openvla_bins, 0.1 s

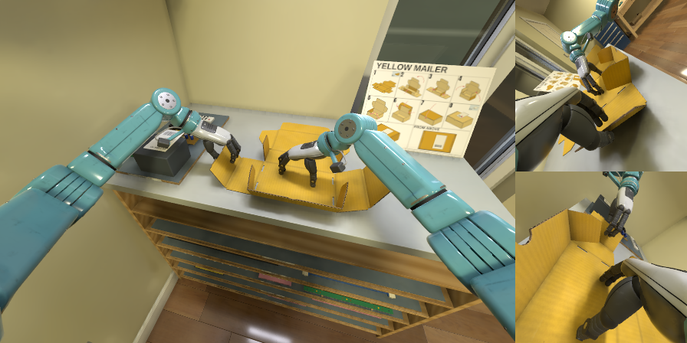R 120 15 600, -1 72 69, -84 -39 39, 88, tips 15 -7 124, 21 96 126, 4 97 125. L -97 -39 608, 18 63 76, -98 8 17, 20, tips 15 -29 124, 21 -64 125, 4 -63 125. Base. Head 14 43. Camera 1314, 0 -73 -68

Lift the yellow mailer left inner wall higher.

128 128 128 128 128 128 194 128 128 128 128 128 128 128 128 128 129 128 128 128 128 128 45 128 123 127 128 128 127 128 128 128 128 128 128 128 128
